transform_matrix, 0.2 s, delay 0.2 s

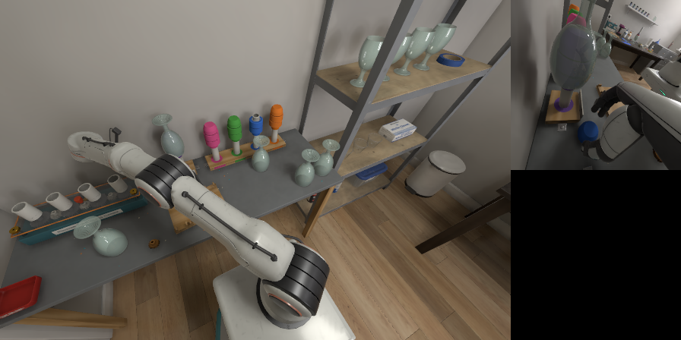R 670 261 74, 17 -10 -98, -51 -86 0, 71, tips 21 20 177, 34 113 178, 9 112 178, -14 57 94, -30 55 85. Base. Camera 12 124 763, 58 -28 -76, -44 -90 0
matrix: 0.843 -0.509 0.173 0.670 -0.500 -0.861 -0.099 0.261 0.199 -0.003 -0.980 0.074; gripper: 0.071; thumb: 0.021 0.020 0.177; index: 0.034 0.113 0.178; middle: 0.009 0.112 0.178; ring: -0.014 0.057 0.094; little: -0.030 0.055 0.085
base: 0.000 0.000 0.000

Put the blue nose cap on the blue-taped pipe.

matrix: 0.843 -0.509 0.173 0.668 -0.499 -0.861 -0.099 0.261 0.199 -0.003 -0.980 0.043; gripper: 0.070; thumb: 0.021 0.021 0.177; ring: -0.014 0.057 0.093; little: -0.030 0.056 0.084
